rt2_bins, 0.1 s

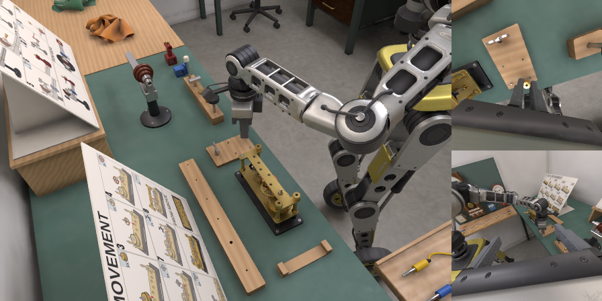R 411 -125 1195, -6 93 -35, 100 7 1, 110. L 471 150 891, 0 0 -100, -16 -99 0, 14. Base. Camera 505 816 1536, 2 -68 -73, -100 4 -6

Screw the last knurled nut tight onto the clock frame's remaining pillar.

0 128 128 128 128 128 128 0 128 129 141 128 128 170 255 128 128 128
